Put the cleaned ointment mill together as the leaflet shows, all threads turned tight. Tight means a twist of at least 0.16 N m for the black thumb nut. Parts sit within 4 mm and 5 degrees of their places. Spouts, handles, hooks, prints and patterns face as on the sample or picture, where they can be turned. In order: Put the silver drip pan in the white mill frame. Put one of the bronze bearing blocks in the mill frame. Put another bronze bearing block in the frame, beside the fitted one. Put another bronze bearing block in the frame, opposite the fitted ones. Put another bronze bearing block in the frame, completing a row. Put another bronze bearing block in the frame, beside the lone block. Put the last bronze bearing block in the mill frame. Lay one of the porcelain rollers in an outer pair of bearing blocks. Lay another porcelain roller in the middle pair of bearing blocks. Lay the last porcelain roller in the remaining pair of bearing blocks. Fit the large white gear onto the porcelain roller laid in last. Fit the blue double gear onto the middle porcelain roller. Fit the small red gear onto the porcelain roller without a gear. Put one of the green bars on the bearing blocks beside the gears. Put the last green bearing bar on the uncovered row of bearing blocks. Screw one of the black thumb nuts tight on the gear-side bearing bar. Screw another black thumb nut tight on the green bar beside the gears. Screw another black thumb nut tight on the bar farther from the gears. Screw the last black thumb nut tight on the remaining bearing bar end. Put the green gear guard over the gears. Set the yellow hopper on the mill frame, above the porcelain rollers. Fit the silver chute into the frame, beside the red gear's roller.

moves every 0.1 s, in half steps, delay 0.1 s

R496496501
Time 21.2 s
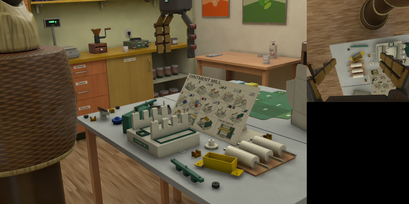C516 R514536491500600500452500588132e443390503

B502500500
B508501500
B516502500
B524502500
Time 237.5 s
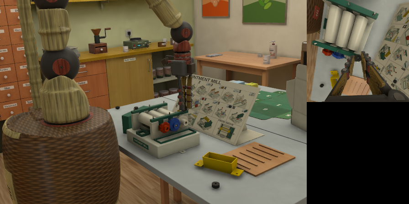C516 R524595567500600500562500579021e457448545

R498498499500534500500
R498498499500514500500
hold
hold
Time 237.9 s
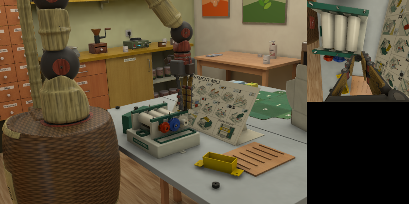C516 R524595567500600500573500569021e457448545

R500498498500502500513
hold
hold
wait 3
R498496500
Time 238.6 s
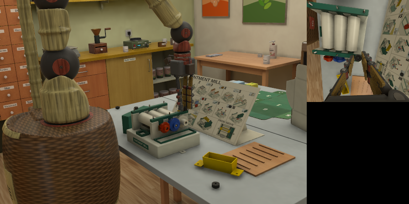C516 R524595567500600500573500568029e457448545

hold
hold
hold
R500496498500464500500
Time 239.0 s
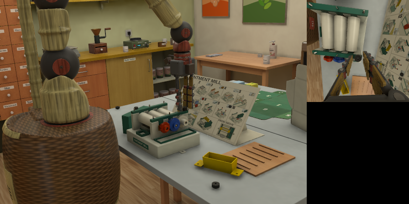C516 R524595567500600500573500568034e457448545

R500496498500426500500
R500498498500412500500
R500498498500410500500
R498498499500410500500
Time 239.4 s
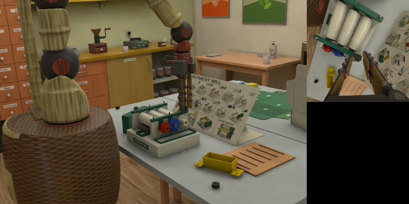C516 R524595567500600499530500595034e457448545

R498492499500416500500
R499474496500444500500
R501456487500474500500
R506460454500478500500
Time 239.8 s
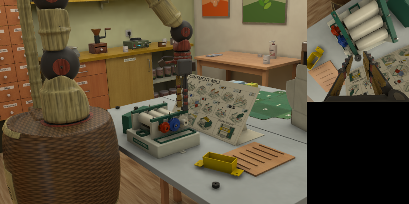C516 R524593567500600499482501598034e456447545

R511476422500470500500
R514496402500464500500
R516508400500462500500
R514516400500462500500
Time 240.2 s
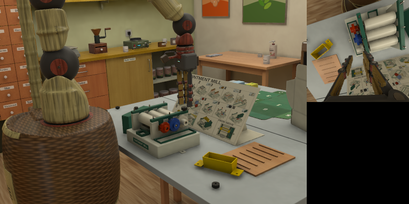C516 R527588551501600500459500591034e454446537

R514520400498462500500
R514524400498462500500
R514526402498460499500
R515528404498460499500
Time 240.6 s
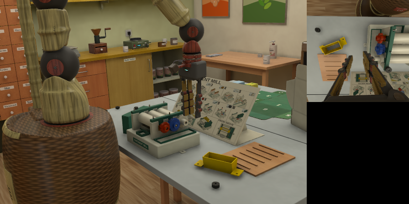C516 R530593530500600501434499575034e460448530

R513530405498462499500
R513532405498462499500
R513534407498462499500
R513536407498462499500
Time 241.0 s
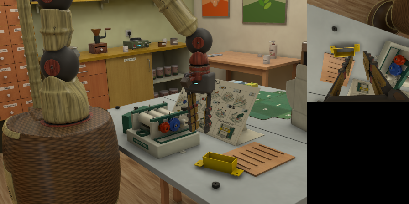C516 R533599512500600501417499556034e465452523

R512538409498462499500
R512542411498462499500
R513544413498462499500
R513548421498464499500
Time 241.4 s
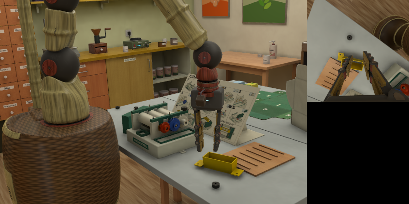C516 R537609490500600501404499527034e475460510

R511550432498466499500
R506546454498474499500
R501536477498482499500
R498520492
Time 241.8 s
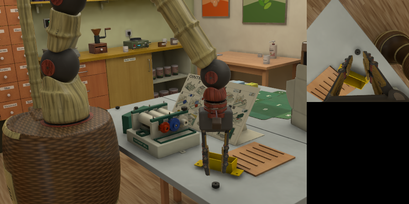C516 R539618478500600501400500507034e480467504

hold
R498498500
hold
hold
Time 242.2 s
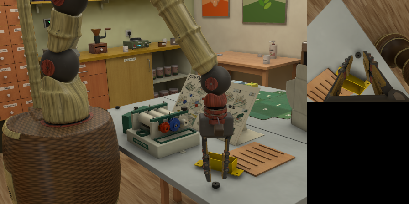C516 R539621477500600500400500503034e482468503

hold
hold
R499496502
hold
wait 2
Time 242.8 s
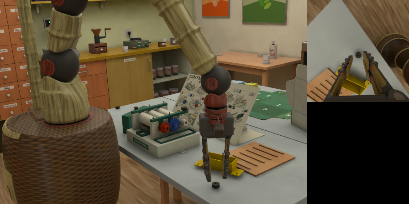C516 R539621477500600500400500503034e482468503

R496516501
R496532501498500500476
R496534501
R498520500
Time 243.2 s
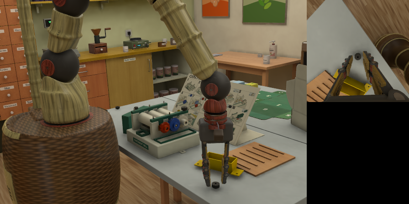C516 R539627477499600500400499503034e485472502

R496510501
hold
R498496500
hold
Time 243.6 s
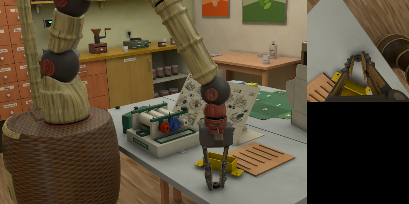C516 R539629477500600500400500503022e485473501

hold
hold
R497476503500496500500
R494454508500490500500
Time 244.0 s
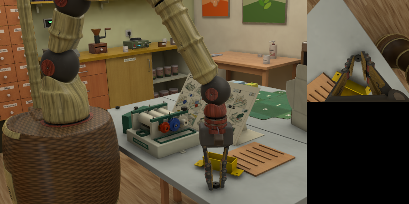C516 R539629477500600500400500503021e485473501

R483440522500480500500
R472438539500468500500
R465442553500464500500
R462448558502462500500
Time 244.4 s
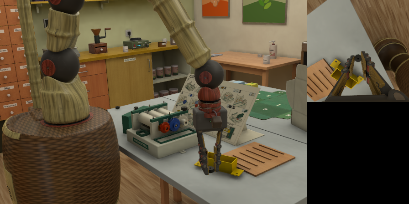C516 R535617483500600499401500485021e478464506

R461452560502462501500
R459454563500462502500
R459456563500462502500
R458458565502462500500
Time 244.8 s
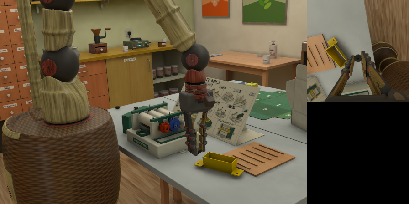C516 R526606497500600499411500455021e465453517

R458460565502462500500
R456462566502462501500
R456464566500462502500
R456466568500464502500
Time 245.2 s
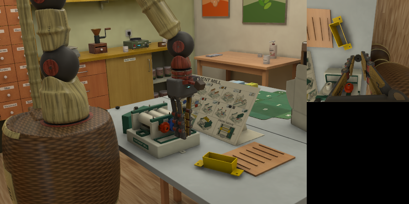C516 R518599510501600499425500434021e456448523

R456468568502464501500
R456468568502462501500
R454470568502462500500
R455472570502462500500
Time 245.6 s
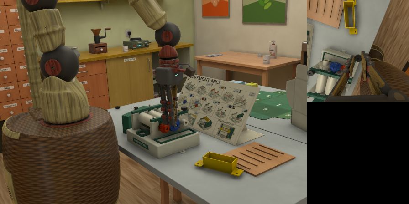C516 R507592526501600499449499414021e440442531

R455474570502462501500
R455480570502462501500
R456490568502464501500
R459498563502466501500
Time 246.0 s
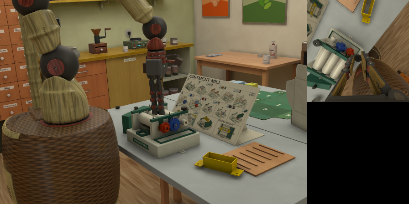C516 R498588541501600499474499403021e429440534

R471512544502474501500
R485522522502484501500
R495518505502492501500
R500506500
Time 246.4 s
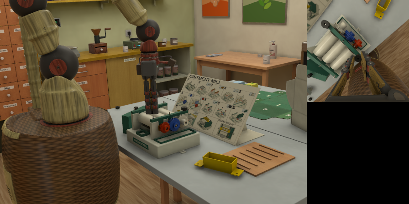C516 R494591547500600499488499401021e429441535

hold
R498496499
hold
hold
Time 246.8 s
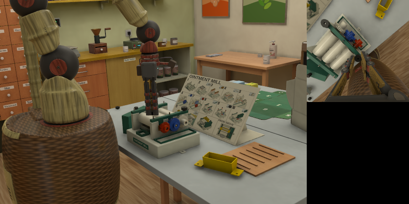C516 R494592547500600500488500401021e430441535

hold
R501498498
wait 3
R498500499
R498502499
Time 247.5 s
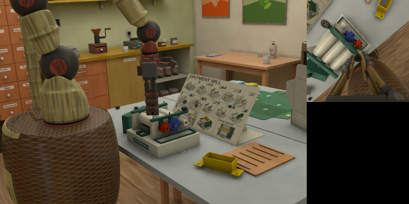C516 R494592547500600500488500401021e430441535

R498506499
R498508499
R498508499
R498508499
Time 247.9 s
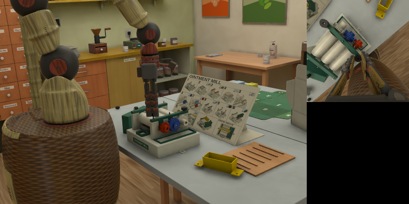C516 R494594547500600500488500401021e432442535

R500506498
R500506498
R500504498
R500498498
